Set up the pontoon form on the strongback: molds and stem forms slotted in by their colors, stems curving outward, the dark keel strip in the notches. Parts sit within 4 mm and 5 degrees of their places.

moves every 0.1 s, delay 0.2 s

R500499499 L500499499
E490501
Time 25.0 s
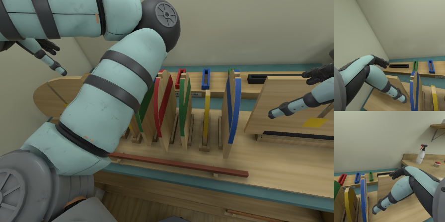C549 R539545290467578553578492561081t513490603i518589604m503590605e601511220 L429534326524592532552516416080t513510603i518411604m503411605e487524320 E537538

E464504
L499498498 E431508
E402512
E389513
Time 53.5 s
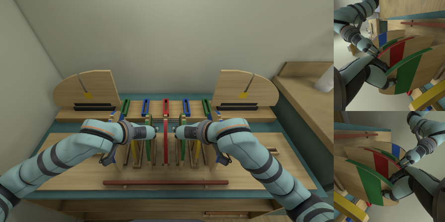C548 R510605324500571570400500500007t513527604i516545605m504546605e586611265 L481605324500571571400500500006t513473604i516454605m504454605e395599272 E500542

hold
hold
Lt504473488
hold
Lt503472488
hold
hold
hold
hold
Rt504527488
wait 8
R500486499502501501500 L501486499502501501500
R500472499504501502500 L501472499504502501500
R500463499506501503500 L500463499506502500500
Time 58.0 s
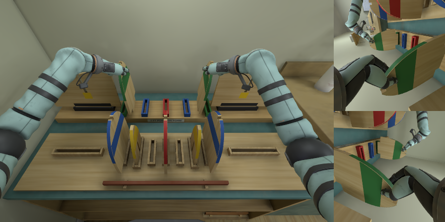C548 R546587386498564577400496501006t514526604i517545605m503544605e588586289 L446587387503563577400498505006t515472604i516454605m505455605e398577290 E500542

R509498500 L492498499
L496498498
R501497498501500500500
hold
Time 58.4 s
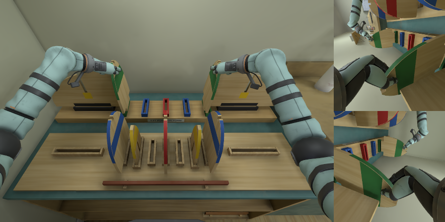C548 R552588388498564577400496501006t514526604i517545605m503544605e589585289 L440587388503563577400498505006t515472604i516454605m505455605e396576290 E500542

hold
hold
hold
R501498498 L499498499
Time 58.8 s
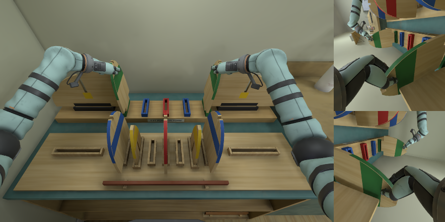C548 R552587388498563577400496501006t514526604i517545605m503544605e589585289 L440587388502563577400498505006t515472604i516454605m505455605e396576290 E500542

R503499499500498500500 L497499499500501500500
R505500499500497500500 L496499499
R505500499501497500500 L496499500501501500500
R505499500501497500500 L496500500501501500500
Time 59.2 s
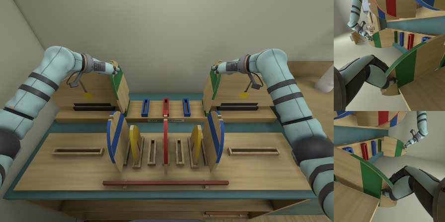C548 R553588388497563577400496499006t514526604i517545605m503544605e589585289 L439588388503564577400498506006t515472604i516454605m505454605e397576290 E500542

R506499500500497500500 L495500500500502500500
R506500499500497500500 L495500500
R505500499500497500500 L496499499500501500500
R504500499500498500500 L496500499
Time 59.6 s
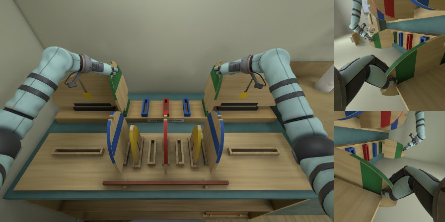C548 R555589388493563577400496494006t515526604i517545605m503544605e589584290 L437589389505563577400498508006t515472604i516454605m505455605e397576290 E500542

R505501499500498500500 L496500500501501500500
R505502499 L497501499
R503503499 L498503499
R501504499 L499504499
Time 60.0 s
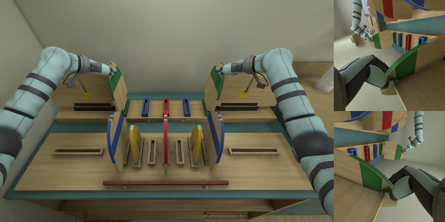C548 R557590389490563577401496490006t514527604i517545605m503545605e589583290 L436590390506563577400498509006t514472604i516454605m505454605e398576290 E500542

R501504499 L499504498
R501505498500500500500 L499504498
R500507499 L500505500
R500499501500500500500 L500499500500500500500
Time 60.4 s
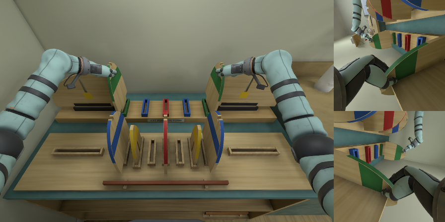C548 R557591389490563577401496490006t513527604i517545605m503545605e589584291 L436591390506563578400498510006t514472604i516453605m505454605e398578291 E500542

hold
L500499502
hold
hold
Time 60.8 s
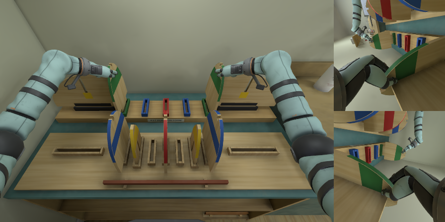C548 R557591389489563577401495490006t513527604i517545605m503545605e588583291 L436591390506563578400498510006t514472604i516453605m505454605e398577291 E500542

hold
R501497499 L500496499
R501494499 L500494499
R500492499 L500492499
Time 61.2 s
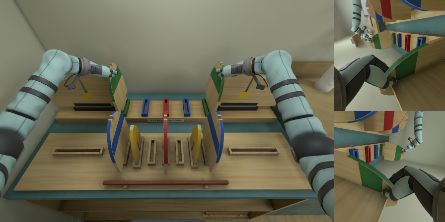C548 R557591389489563577401495490006t513527604i517545605m503545605e589583291 L436591390506563578400498510006t514472604i516453605m505454605e398577291 E500542

R500492498 L500491498
R500493497
hold
hold
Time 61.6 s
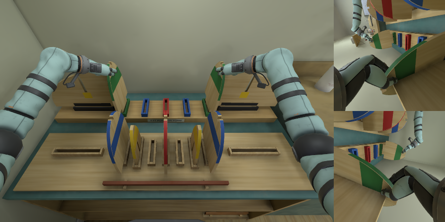C548 R557589389489563577401496490006t514527604i517545605m503545605e589582290 L436589390506563577400498510006t515472604i516453605m505454605e397576290 E500542

hold
hold
R498499498500501500500 L499499496
R497500497500502500500 L499500494500499500500
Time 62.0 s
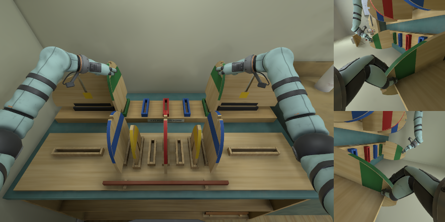C548 R557589389489563577401495490006t514527604i517545605m503545605e589582290 L436589390506563577400498510006t515472604i516453605m505454605e397576290 E500542

R498501497 L499501494
R499503498 L499502496
R500504498 L499503498
R500503498 L500504499
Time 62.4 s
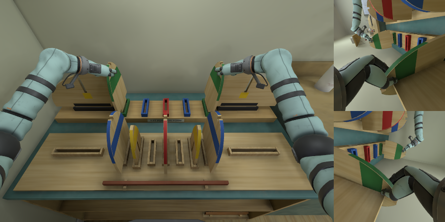C548 R556590389491563577400495492006t514527604i517545605m503545605e589584290 L436590388506563577400498509006t514472604i516453605m505454605e396577289 E500542

R500503499 L500504499
R499503498 L501505498
R498503498 L501506499
R500497500 L499498500
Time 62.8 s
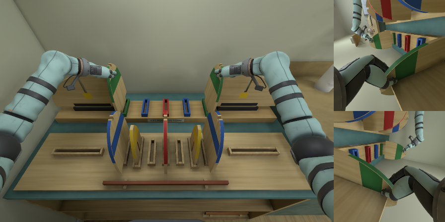C548 R556593389491563577400495492006t514527604i517545605m503545605e588585290 L436592389506563578400498509006t514472604i516453605m505454605e396578289 E500542

L497498501
hold
hold
hold
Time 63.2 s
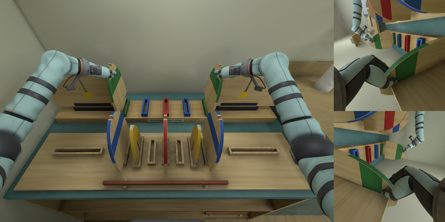C548 R556593389491563577400495492006t514527604i517545605m503545605e588584290 L436591389506563577400498509006t513472604i516453605m505454605e396578289 E500542

hold
R501498499 L499497499
L499495499
L499493498
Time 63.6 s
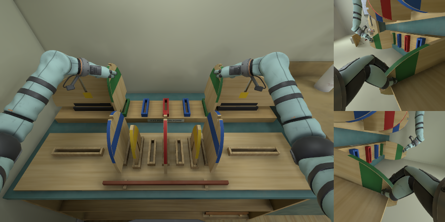C548 R556593389491563577400495492006t514527604i517545605m503545605e588584290 L436591389506563577400498509006t513472604i516453605m505454605e396578289 E500542

L499492498
hold
hold
hold
